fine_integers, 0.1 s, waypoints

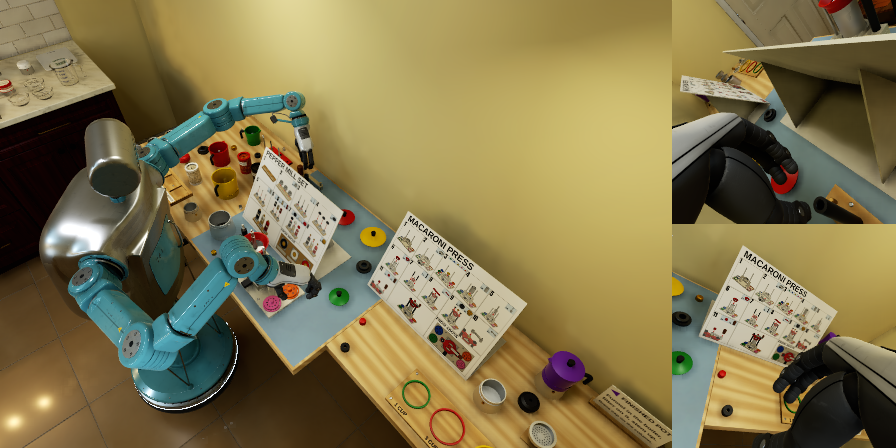R 599 -287 325, 0 0 -100, 99 17 0, 44, tips 15 17 124, 24 76 125, 6 76 125. L 584 368 187, 0 0 -100, -42 91 0, 28, tips 15 -26 125, 24 -69 125, 7 -69 125. Base. Camera 695 -840 1199, 0 67 -75, 100 -1 0
59924,-28660,32460,-20191,-24020,-9,4398,1529,1720,12442,2408,7636,12504,642,7600,12518,58429,36807,18669,6696,-30676,2,2823,1487,-2552,12463,2421,-6880,12503,680,-6871,12530,0,0,0

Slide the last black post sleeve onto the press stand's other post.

59933,-28683,32425,-20190,-24018,-7,4325,1545,1777,12468,2414,7656,12507,641,7594,12503,58426,36815,17550,6714,-30708,-36,2912,1502,-2557,12384,2424,-6873,12505,677,-6879,12527,-9,9,2
